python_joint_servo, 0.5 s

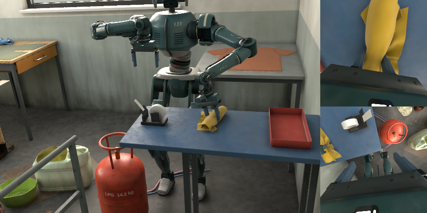R joints 100 20 -83 98 -79 99 -100, 415 -31 267, 0 0 -100, 0 -100 0, 110. L joints 77 52 -99 95 67 -80 37, 475 328 23, 5 25 -97, -19 -95 -26, 42. Torso joints 434. Base. Camera 1978 623 769, -86 -33 -40, -33 94 -7
right.servo_j([1.746, 0.356, -1.442, 1.718, -1.378, 1.732, -1.753])
right.gripper.move(0.110)
left.servo_j([1.349, 0.911, -1.729, 1.658, 1.177, -1.405, 0.643])
left.gripper.move(0.042)
torso.move(0.434)
base.move(0.000, 0.000, 0.000)

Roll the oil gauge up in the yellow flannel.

right.servo_j([1.750, 0.355, -1.440, 1.715, -1.375, 1.735, -1.754])
left.servo_j([1.444, 0.926, -1.738, 1.719, 1.241, -1.473, 0.659])
left.gripper.move(0.032)
torso.move(0.432)
